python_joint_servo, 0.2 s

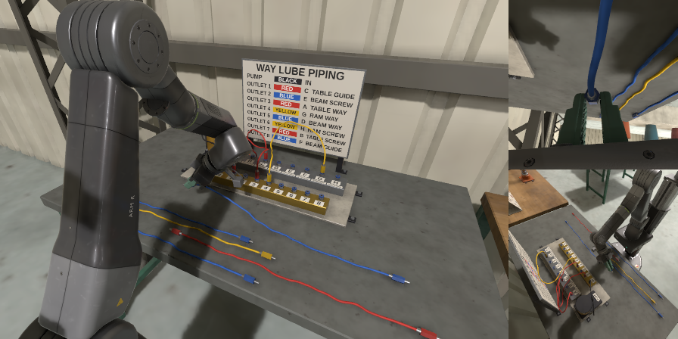R joints -10 36 84 51 66 57, 520 201 882, -7 71 -70, -95 -25 -16, 13. Torso joints 350. Base. Camera 27 -307 1356, 74 42 -53, 49 -87 0
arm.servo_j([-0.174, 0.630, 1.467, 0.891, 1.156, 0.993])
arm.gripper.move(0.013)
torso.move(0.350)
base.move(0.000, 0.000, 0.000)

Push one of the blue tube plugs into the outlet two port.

arm.servo_j([-0.204, 0.591, 1.437, 0.769, 1.153, 0.980])
arm.gripper.move(0.000)
